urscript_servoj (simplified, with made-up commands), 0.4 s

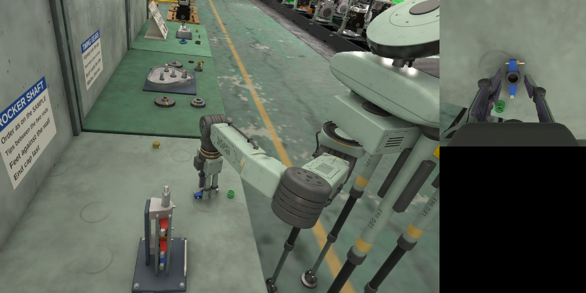R joints -42 106 88 128 -104 -82 -95, 572 -149 35, 0 0 -100, 17 -98 0, 46. Torso joints 605. Base. Camera 833 528 689, -33 -77 -55, -94 31 13
servoj([-0.7300, 1.8474, 1.5362, 2.2266, -1.8146, -1.4301, -1.6575])
rq_move(157)
set_torso([0.605])
set_base([0.000, 0.000, 0.0000])

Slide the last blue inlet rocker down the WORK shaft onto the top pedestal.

servoj([-0.7248, 1.8294, 1.5670, 2.2336, -1.7796, -1.4147, -1.6665])
